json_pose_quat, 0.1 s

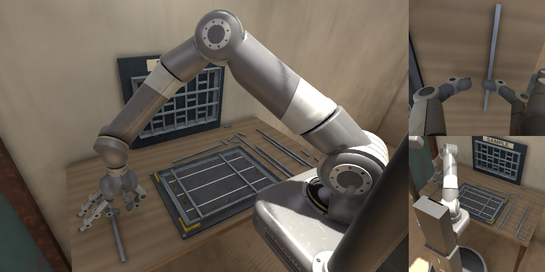R 456 448 51, -1 6 -100, -3 100 6, 18, tips 0 -22 158, 30 125 156, 0 19 160, -30 125 156. Base. Camera -110 457 680, 74 -41 -53, -47 -88 3
{"arm": {"position": [0.456, 0.448, 0.051], "rotation": [0.003, 0.014, -0.999, -0.031], "gripper": 0.018, "thumb": [0.000, -0.022, 0.158], "index": [0.030, 0.125, 0.156], "middle": [0.000, 0.019, 0.160], "ring": [-0.030, 0.125, 0.156]}, "base": [0.000, 0.000, 0.000]}

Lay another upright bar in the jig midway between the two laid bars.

{"arm": {"position": [0.454, 0.480, 0.042], "rotation": [0.000, 0.014, -1.000, -0.026], "thumb": [0.000, -0.023, 0.158], "index": [0.030, 0.125, 0.157], "ring": [-0.030, 0.124, 0.157]}}
